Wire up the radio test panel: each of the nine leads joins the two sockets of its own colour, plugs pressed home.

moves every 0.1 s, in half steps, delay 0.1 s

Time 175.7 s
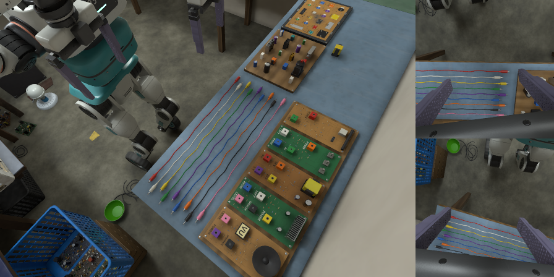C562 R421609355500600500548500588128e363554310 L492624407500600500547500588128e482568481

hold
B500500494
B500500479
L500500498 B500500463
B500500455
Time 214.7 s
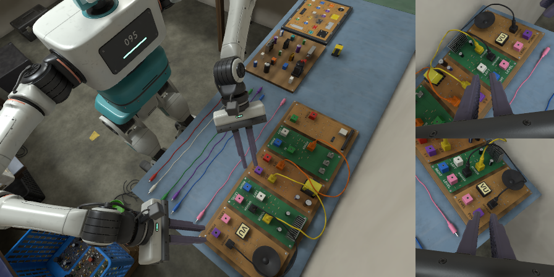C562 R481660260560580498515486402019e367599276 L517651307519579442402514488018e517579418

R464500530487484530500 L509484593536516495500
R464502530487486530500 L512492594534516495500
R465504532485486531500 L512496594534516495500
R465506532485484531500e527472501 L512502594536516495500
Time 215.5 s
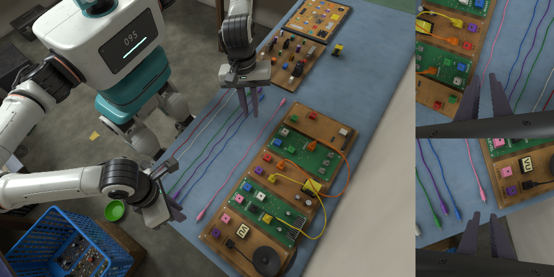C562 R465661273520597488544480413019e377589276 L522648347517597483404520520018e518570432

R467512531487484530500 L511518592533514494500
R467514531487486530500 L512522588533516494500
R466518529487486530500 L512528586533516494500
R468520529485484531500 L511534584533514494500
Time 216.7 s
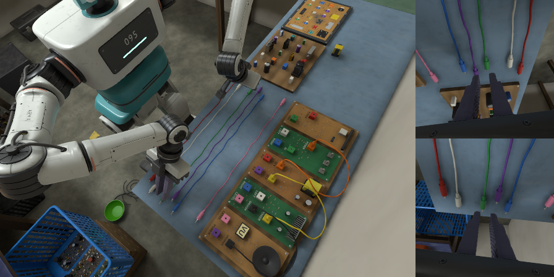C562 R446675289468584457578498437019e410586283 L527673395533584542419502559018e521577429

L500516506
hold
R500500500
hold
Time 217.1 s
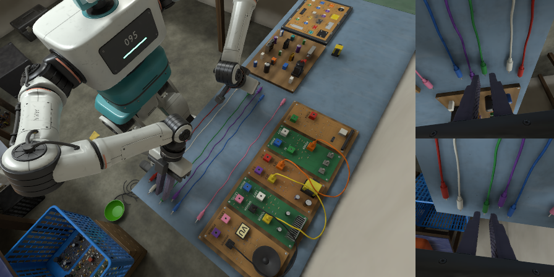C562 R446677290465582454580500439019e413587284 L527677396535582546420500561018e521581426

R500504500 L500502500500502500500
R500518500500502500500 L500518500
R500534498 L500534500
R500534498 L500534500
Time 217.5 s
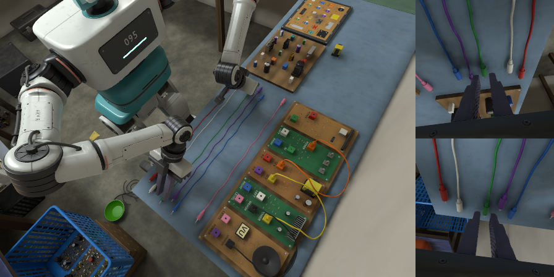C562 R446680290465582455579500439019e414588284 L527680397535582545421500561018e521582426

R500524498 L500524500e508526500
R500512500 L500512500
hold
hold
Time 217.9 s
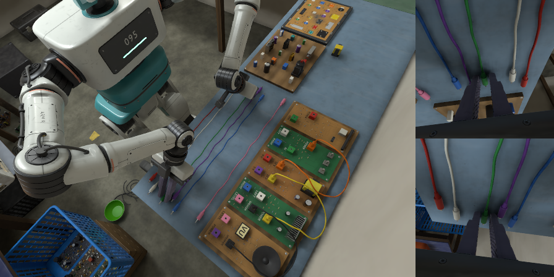C562 R446684290465582454579500439019e415591284 L527684397535582545421500561018e523587425

R500502500500500500482 L500500500500500500481
hold
hold
hold
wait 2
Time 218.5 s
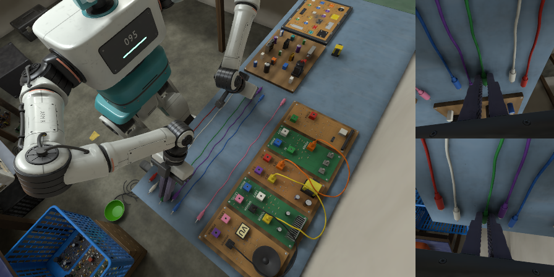C562 R445684290465582454579500439011e415591284 L527684397535582545421500561010e523587425

R502498500 L501496498
R505476503 L501474498
R508448506501502498500 L499448496496500501500
R516426514507506488500 L499428494486494503500
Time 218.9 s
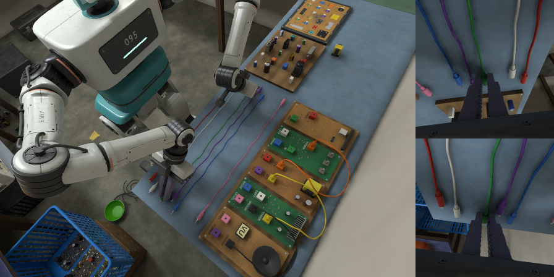C562 R446681290465582455579500439011e415590284 L528680396535582545421500561010e522585426

R530414521511510479500 L504416491479488505500
R543414530512514472500e467456500 L506414490473486507500
R550420535513516472500e476462504 L509420487469484506500
R557428539513516472500e485468506 L511428487469484506500
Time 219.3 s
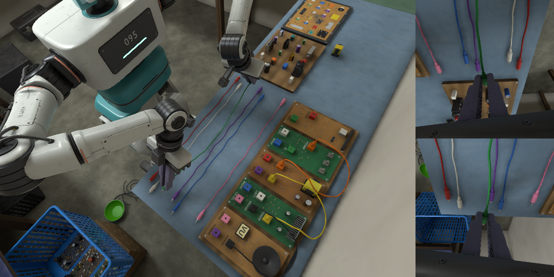C562 R454663296476590464573492432011e408581284 L528662394529590532416508554010e522576439

R562434542513516470500e492472508 L513434484469484506500
R567438545513514470500 L514438482469484506500
R572442546513514470500 L516442481469484506500
R577448542515516469500 L519448479468486504500
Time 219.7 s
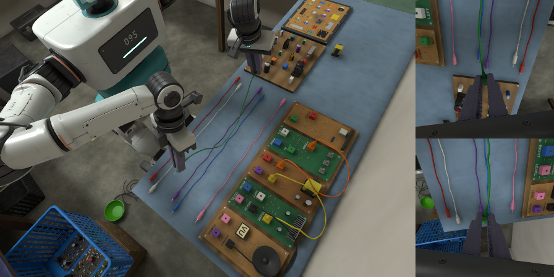C562 R468648305494597475562484423011e406575285 L531648390522597512410515540010e521572455

R583452541515514469500 L521452476469486506500
R586456536513514470500 L526456473469484506500e494504541
R589462533513514470500 L529462468467484506500e495506536
R594468530515514469500 L532468465467484506500
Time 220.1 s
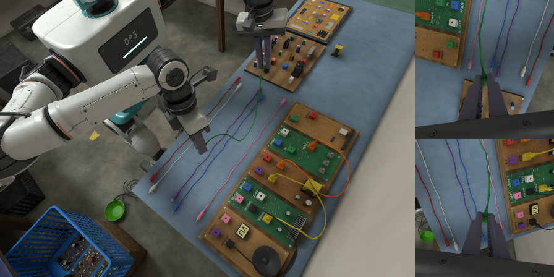C562 R486638314513598485548481415011e410573288 L536638385517598490405519525010e520573466

R597474525515516469500 L536472464468484504500
R600476520512516468500 L538478463468486504500
R600480518512514468500e526506512 L542482460466486505500
R602486513512514468500e528512512 L543486460467484506500
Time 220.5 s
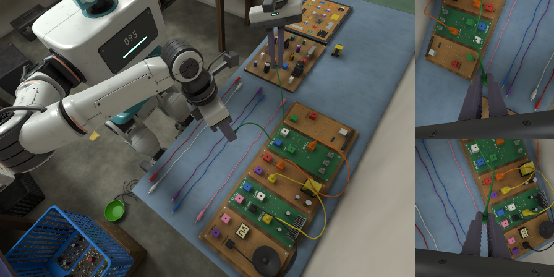C562 R507632319534594493533481408011e416574291 L544632377516594469402520509010e520576471

R604490511514514467500e530516511 L544488456467484506500
R604494511514514467500 L544494456469484506500
R605496508512516468500 L546498455468484504500
R605502508513516470500 L546502455466484505500
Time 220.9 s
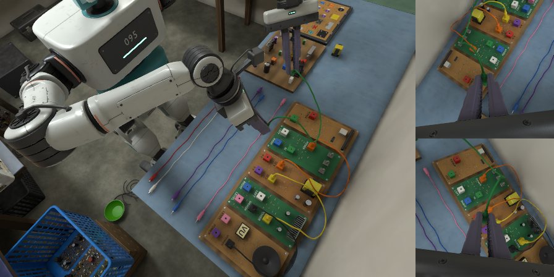C562 R529630322554584497519485403011e423577294 L554630367516584449401515493010e521581473

R603510509513514470500 L545508458466486505500
R599524510512514468500 L543522458466486505500
R591540508512516468500 L536538464466484505500e506534507
R560566507512516468500 L523564478469484506500e501534518
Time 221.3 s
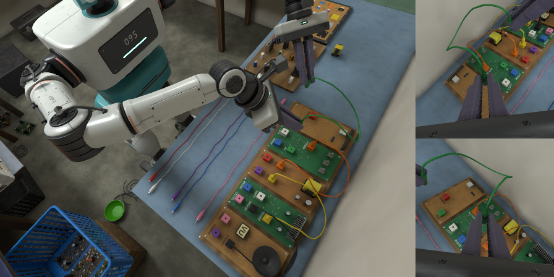C562 R552633324571571498505492400011e432584299 L563633358520570431403508479010e523588474

R525586508511514470500 L504584493470486505500
R501596510508508482500 L492594502480492503500
R490596511504502493500 L489594505492496500500
R491584506e499550494 L491582506498498500500
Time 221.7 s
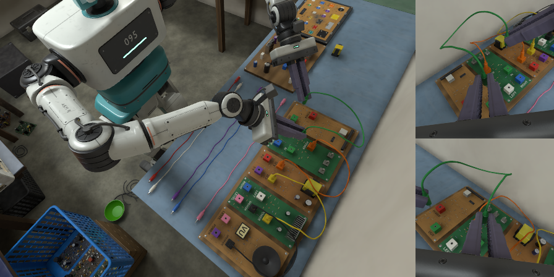C562 R557651326581558496496500400011e435596298 L564652357525558422405500470010e523597479

R493568504e502538500 L493566504
R495548503500500500500e502530500 L495548503
R497534503e500524500 L497534503e503506495
R498518500e500514500 L499518502e501502498
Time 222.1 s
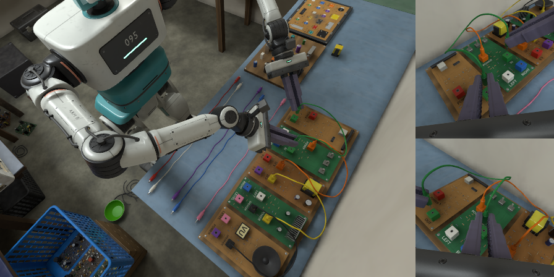C562 R555665327582557497496500400011e435605297 L563665358525557422405500470010e523602478

Re500506500
hold
hold
R500500500
hold
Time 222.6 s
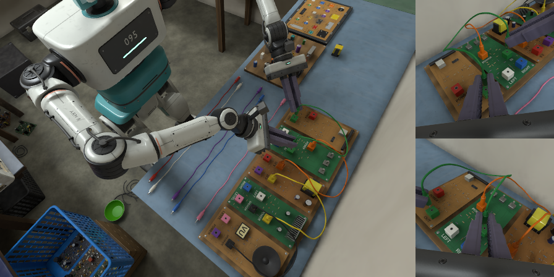C562 R555666327582557497496500400011e435607297 L563666358525557422405500470010e524602478

hold
R499506496 L502506500
R498514492 L502512501
R499514494 L502514501
R500512498 L502512501
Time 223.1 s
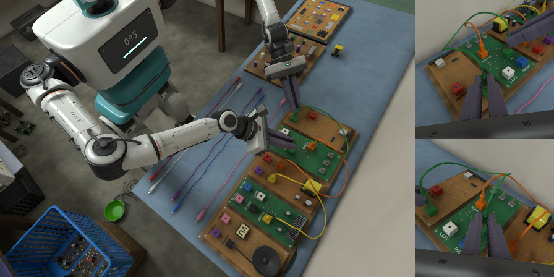C562 R555668326582557497496500400011e435608297 L563668358525557422405500470010e524603477

R500512500 L500512500
R500514500 L500514500
R498522499500500502500 L499522502502500500500
R496534499500500506500e503506505 L499534504504500501500
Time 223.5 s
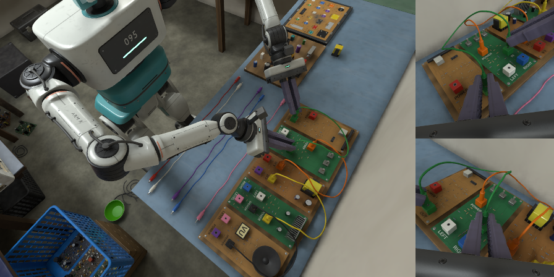C562 R555670326582557497496500400011e435610297 L563670358525557422405500470010e524604477

R494546500500502508500e509506510 L499548504507500504500
R494552500501502510500 L498554507509500504500
R494554500 L498554507512500505500
R492542500 L498542507
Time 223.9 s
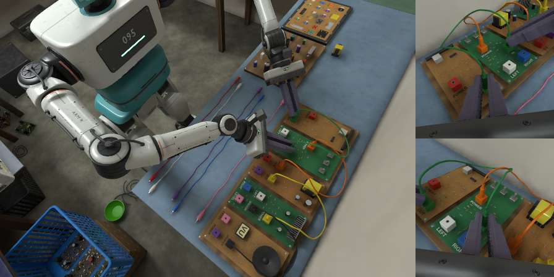C562 R555673326582557496496499400011e436612298 L563673358525556421405501470011e524605476

R494528500502500508500 L497528505507500504500
R496514501501500504500 L499514504505500503500
R498502500500500502500 L499502502503500503500
R500494500 L500494500
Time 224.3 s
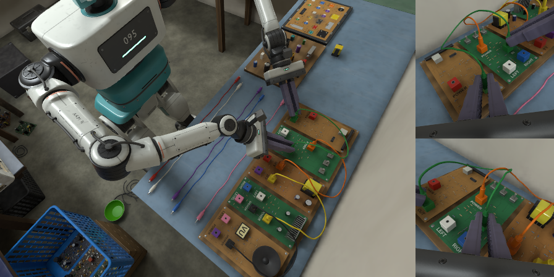C562 R555673326582557496496500400011e435612298 L563673358525557421405500470010e524605476

R500492500 L500492500
hold
R498492500500500498500 L498492500498500499500
hold
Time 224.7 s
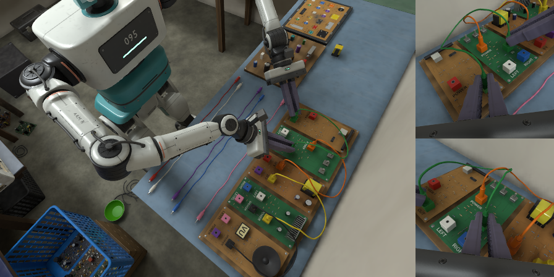C562 R555673326581558496496500400011e435612298 L563673358524558422405500470010e524604476

hold
R498492500500500498510 L500492500500500498510
R498492500500500498508 L500492500500500498508
hold
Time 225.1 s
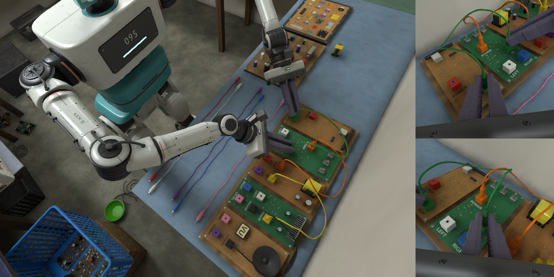C562 R555673326581558496496500400011e435612298 L563673358524558422405500470010e524604476

hold
R496504499 L498506507
R482488501 L492490518
R461468500499498504500 L486472535504500501500
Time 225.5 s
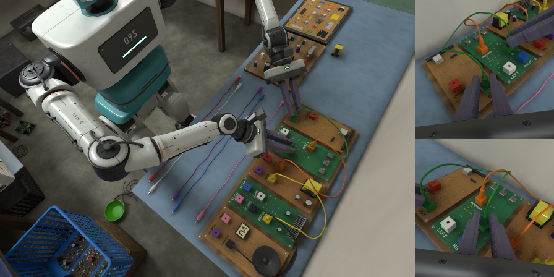C562 R554672326582557496496500400019e435611297 L563671358525557422405500470018e524604477

R442452498493492514500e471428474 L481460546514506498500e488490524
R429446497489488523500e470400481 L476460552526512496500e482468536
R422446495487486530500 L470464551531516494500
R419446492486484533500 L468470545533516494500
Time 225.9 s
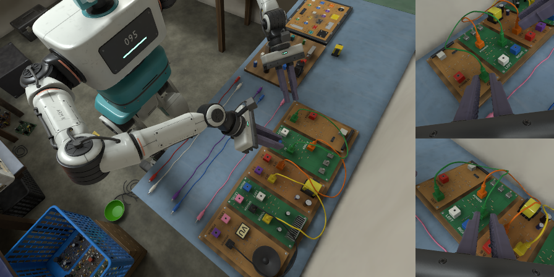C562 R541661326575566498502494400019e429598292 L559663369522567429403506476018e520600485

R418450488486484533500 L469480539534516495500
R417456488486484533500 L468484537534516495500
R412464487486484533500 L464490538534516495500
R408474486486484533500 L462494539534516495500
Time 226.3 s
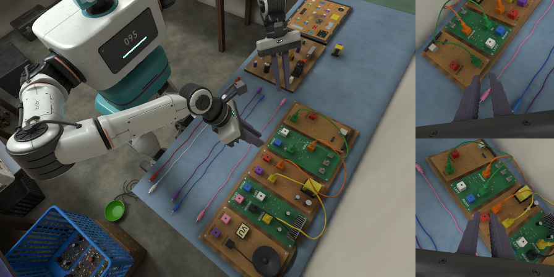C562 R523650323559581497516485402019e420582290 L552658377518582445402515490018e519595486

R405486485488484532500 L462500539533516494500
R403492484488484532500 L464502538531516494500e502472483
R403498484486484533500 L462504539532514496500
R405502485486486533500 L462504539534514495500
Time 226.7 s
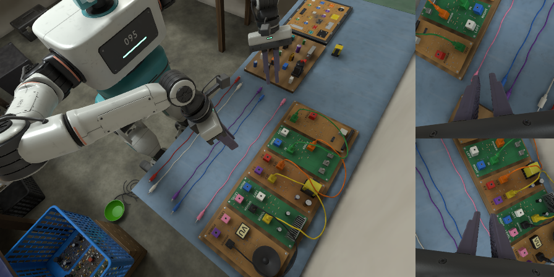C562 R503647319539592494531481407019e412575288 L544658386516592464402519506018e519590484

R405506483486486533500 L462508539533516494500
R405508483486484533500e480480503 L462508539533516494500
R403510484486484535500 L462508539534516495500
R403512484486486535500 L462508539534514495500
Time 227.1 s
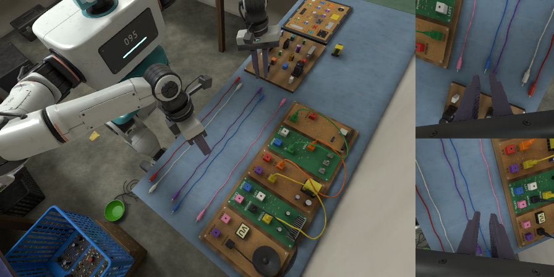C562 R482648316519597487546480414019e406571287 L535660394518598486405520522018e520585479

R407518484486486533500 L462512539533514494500e505474462
R409522484485484531500 L462516539531516494500e504474458
R410528486485484531500 L464518536532516496500
R414534487486486533500 L466520536534514495500
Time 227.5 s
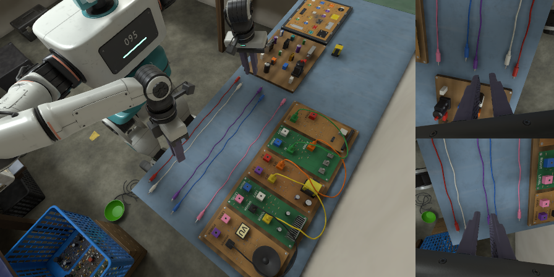C562 R462652313498597477560483422019e403570287 L527662403522597508409517538018e521579471

R418544486486486533500 L467526533534514495500
R422550487487486530500 L469530531531516494500
R429558489487486530500e534516506 L472534528531516494500
R438564491487486530500e548520510 L475538525531514494500
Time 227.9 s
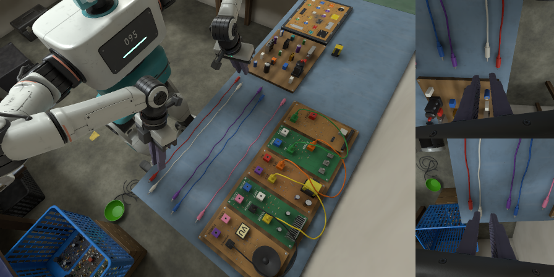C562 R444662310479592466571490431019e405571287 L520668410528592529415510552018e523577458

R455560493488488526500 L480536520528512495500
R469552493491490521500 L485530514522510496500
R481540497493492514500 L492524508514506498500
R487530499496496509500 L495518505510504499500
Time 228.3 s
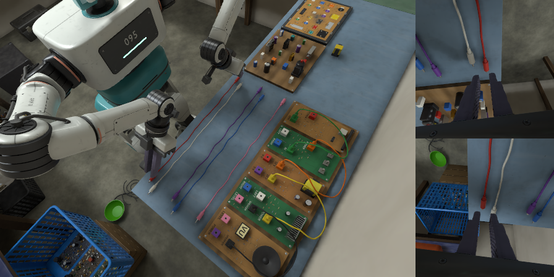C562 R435674308467583456578498438019e416577289 L516675414534583543420502560018e524579442

R494516500499498504500
hold
hold
hold
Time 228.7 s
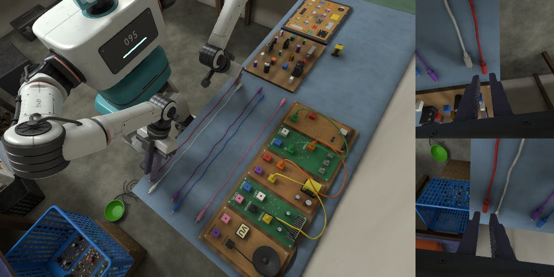C562 R434677308465582454579500439019e419580290 L516677414535582546421500561018e524581438

R500518502 L500520500
R499536502 L500538500
R498534500 L500536500
R500522498 L500524500
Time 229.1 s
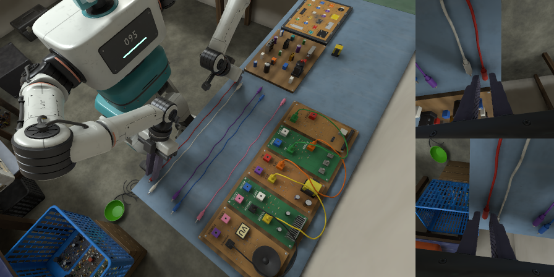C562 R434682308465582454579500439019e421582290 L516682414535582546421500561018e525584437

R500512500
hold
L500502500
R500502500502502500482 L500502500500500500482
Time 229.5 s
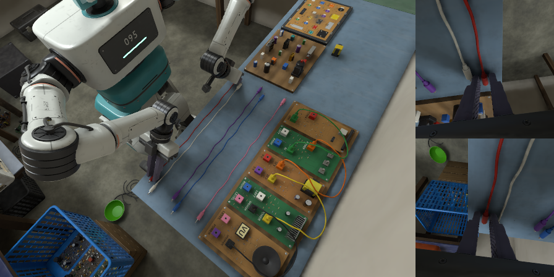C562 R434684308465582454579500439019e422584290 L516684414535582546421500561018e525586436

hold
hold
hold
hold
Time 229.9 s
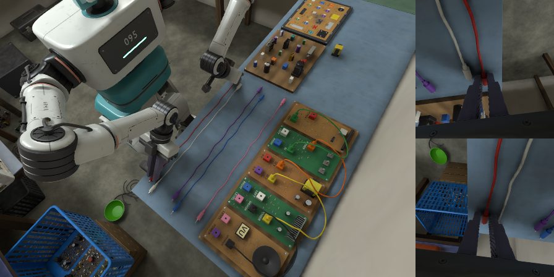C562 R434684308465582455579500439011e421584290 L516684414535582546421500561011e525586436

hold
R500496502 L500496500
R503474503 L501474498498500500500e494476510
R507444504501500496500 L503446495496498501500
R517422510507506486500 L504422493486492503500
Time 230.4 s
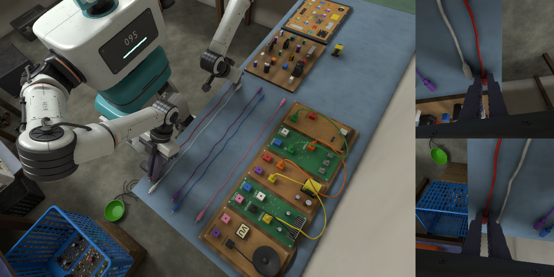C562 R434682308465582455579500439011e421583290 L516682414535582545421500561010e525584437

R529412515511512477500e433442488 L510410489474488504500
R538412521513516472500e434448494 L515412486469484506500
R548416525513516470500e441460494 L520418482467484506500
R556422525513516470500e454470499 L525422477467484506500
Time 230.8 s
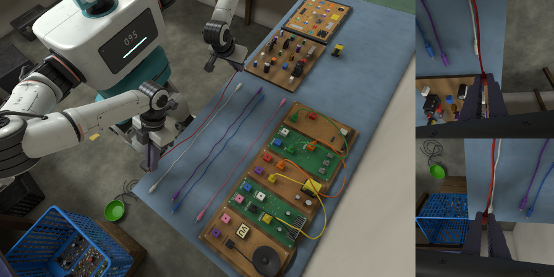C562 R440664312476590464574493433011e408572288 L518664412529590533416507554010e522574455

R563428527515518469500e466476503 L529426476466484505500
R569434528515516469500e476480504 L532434473468484504500
R573438527514516467500 L538440470467484506500
R580446523514516467500 L544444464467484506500
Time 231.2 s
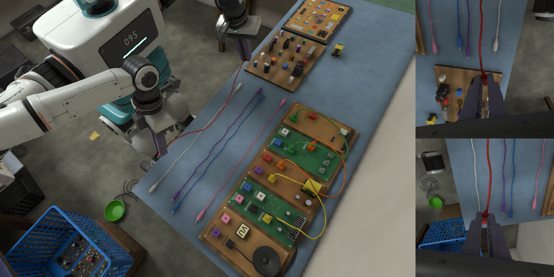C562 R453647318494597476562485423011e400566288 L524647407522597512410516540010e518574473

R585452519514516467500 L551452458467484506500
R590460514514516467500 L558458452466484505500
R595466509514516467500 L561464449466484505500
R598472504514516467500e513502503 L566472444466484505500e501510506
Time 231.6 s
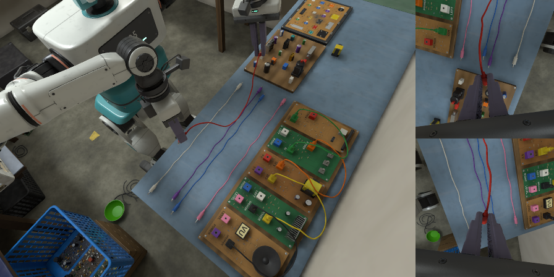C562 R472637322515598486547481414011e400565289 L535636398517598489405519524010e517577480

R599476499514514467500 L570478441464484505500e504510499
R600482495514514467500 L573482440464484505500e507514496
R601486493514516467500 L575486438464484505500e512516489
R603490492514516467500 L576492435464484505500
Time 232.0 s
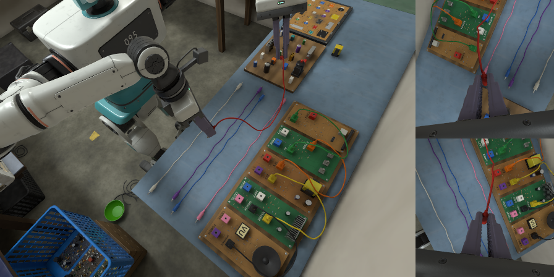C562 R493631322537593494532481407011e403566289 L550631385515593466402519507010e518579479

R602496488514516465500 L578496435464484505500
R602502488514516465500 L578500435464482505500
R600506489514516467500 L578506435466482505500
R601516491514516467500 L574516436466484505500
